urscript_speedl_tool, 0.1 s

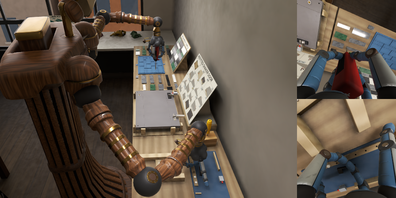R 249 1068 868, 0 100 0, 94 0 35, 2, tips 0 -11 163, 136 0 166, 0 11 163, -141 0 162. L 59 816 1816, -2 100 0, -92 -2 38, 35, tips 0 29 176, 27 -2 177, -1 -26 176, -27 0 176. Base. Camera 1097, 0 57 82, 100 1 0

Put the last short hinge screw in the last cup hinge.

speedl(in_tool([0.011, 0.007, -0.093, 0.00, 0.00, 0.00]), a=5) # right
rq_move(255) # right
set_thumb([0.000, 0.000, 0.000]) # right
set_index([0.000, 0.000, 0.000]) # right
set_middle([0.000, 0.000, 0.000]) # right
set_ring([0.000, 0.000, 0.000]) # right
speedl(in_tool([0.000, 0.000, 0.000, 0.00, 0.00, 0.00]), a=5) # left
rq_move(228) # left
set_thumb([0.000, 0.000, 0.000]) # left
set_index([0.000, 0.000, 0.000]) # left
set_middle([0.000, 0.000, 0.000]) # left
set_ring([0.000, 0.000, 0.000]) # left
set_base([0.000, 0.000, 0.00])
